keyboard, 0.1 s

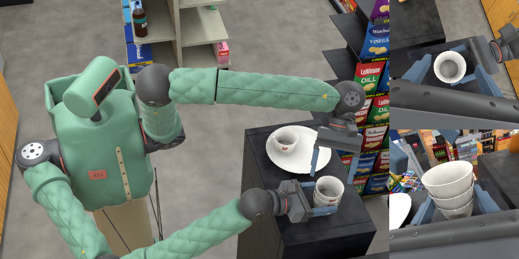R 327 1055 740, 96 17 22, 22 0 -98, 71. L 327 968 748, -19 77 -61, -95 1 30, 85. Camera 1101, -2 72 69, 100 3 0

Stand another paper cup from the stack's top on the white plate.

R> w1 x3 L> f10 s1
